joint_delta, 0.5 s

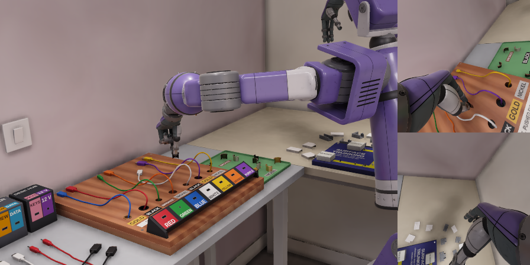R joints 136 25 -86 14 -100 108 -173, 562 -368 437, -44 18 -88, 83 -29 -47, 96, tips 15 -12 123, 21 106 124, 4 106 125, -13 107 122. L joints 121 78 -113 94 86 -46 10, 503 420 143, -8 1 -100, -99 14 8, 0, tips 15 -39 124, 16 -52 125, 7 -44 66, -10 -41 59. Torso joints 479. Base. Camera -763 1141 645, 80 -52 -29, -55 -83 -5

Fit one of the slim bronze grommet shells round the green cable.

R500495499491499499495500t500500500 L497645534510373424700500t501495499i501505498m500500500r500500500 B500500500
